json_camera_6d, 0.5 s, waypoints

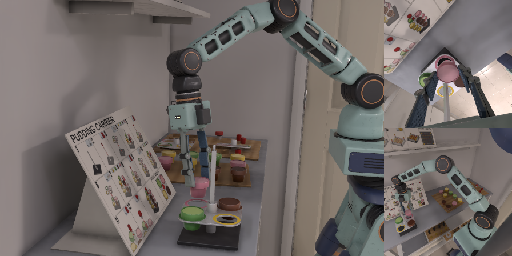R 15 118 1109, 12 99 9, 63 -15 76, 53. Base. Camera 474, 3 -98 -20
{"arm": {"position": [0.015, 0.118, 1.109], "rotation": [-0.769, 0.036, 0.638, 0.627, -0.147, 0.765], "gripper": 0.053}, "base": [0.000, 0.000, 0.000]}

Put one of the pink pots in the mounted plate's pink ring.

{"arm": {"position": [0.014, 0.119, 1.100], "rotation": [-0.768, 0.035, 0.639, 0.630, -0.137, 0.765], "gripper": 0.043}, "base": [0.000, 0.001, 0.000]}
